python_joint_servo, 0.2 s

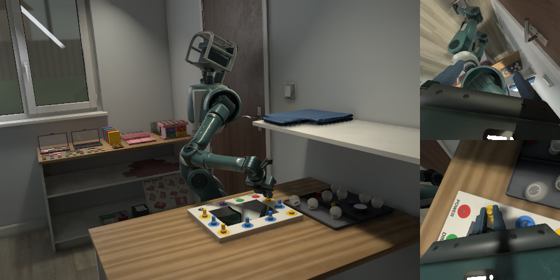R joints -48 33 62 94 -85 91 -91, 164 -538 53, 44 46 -77, 73 -69 0, 14. L joints 153 -6 76 126 20 104 126, 101 362 418, 14 -57 -81, 84 -37 40, 110. Torso joints 383. Base. Camera -273 -1961 618, 14 97 -21, 99 -15 -6
right.servo_j([-0.840, 0.575, 1.075, 1.639, -1.476, 1.582, -1.583])
right.gripper.move(0.014)
left.servo_j([2.668, -0.103, 1.328, 2.191, 0.345, 1.819, 2.191])
left.gripper.move(0.110)
torso.move(0.383)
base.move(0.000, 0.000, 0.000)

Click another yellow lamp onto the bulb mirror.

right.servo_j([-0.842, 0.576, 1.078, 1.641, -1.474, 1.584, -1.580])
right.gripper.move(0.024)
left.servo_j([2.667, -0.102, 1.329, 2.193, 0.346, 1.817, 2.191])
